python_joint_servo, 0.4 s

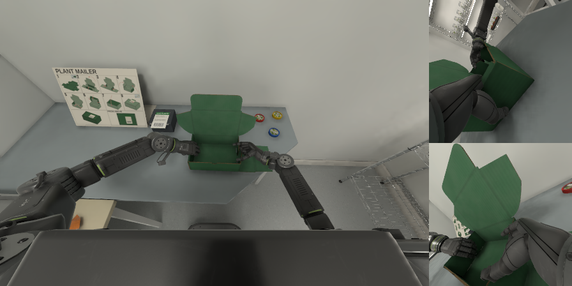R joints -1 24 -12 90 104 -47 -3, 454 -102 73, -11 97 -20, 99 10 -4, 51, tips 15 -5 104, 12 81 106, 5 36 62, -8 34 55, -18 33 50. L joints 39 46 -68 96 82 -39 -66, 468 109 22, 30 -8 -95, 4 100 -8, 10, tips 12 -29 103, 17 -52 105, 4 -52 104, -11 -53 101, -23 -53 92. Torso joints 779. Base. Head 0 56. Camera 117 -1 637, 56 0 -83, 0 -100 0
right.servo_j([-0.014, 0.414, -0.210, 1.568, 1.813, -0.824, -0.051])
right.gripper.move(0.051)
right.move_thumb(0.015, -0.005, 0.104)
right.move_index(0.012, 0.081, 0.106)
right.move_middle(0.005, 0.036, 0.062)
right.move_ring(-0.008, 0.034, 0.055)
right.move_little(-0.018, 0.033, 0.050)
left.servo_j([0.683, 0.798, -1.183, 1.675, 1.437, -0.681, -1.157])
left.gripper.move(0.010)
left.move_thumb(0.012, -0.029, 0.103)
left.move_index(0.017, -0.052, 0.105)
left.move_middle(0.004, -0.052, 0.104)
left.move_ring(-0.011, -0.053, 0.101)
left.move_little(-0.023, -0.053, 0.092)
torso.move(0.779)
base.move(0.000, 0.000, 0.000)
head.move(0.001, 0.977)

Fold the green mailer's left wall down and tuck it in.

right.servo_j([-0.013, 0.408, -0.206, 1.556, 1.819, -0.829, -0.062])
right.gripper.move(0.048)
right.move_thumb(-0.001, -0.003, 0.102)
right.move_index(0.005, 0.076, 0.105)
right.move_middle(0.005, 0.037, 0.063)
right.move_ring(-0.009, 0.034, 0.055)
left.servo_j([0.679, 0.797, -1.177, 1.669, 1.450, -0.675, -1.179])
left.gripper.move(0.008)
left.move_thumb(0.013, -0.032, 0.103)
left.move_ring(-0.011, -0.052, 0.101)
left.move_little(-0.023, -0.058, 0.092)
torso.move(0.778)
base.move(0.000, 0.000, 0.001)
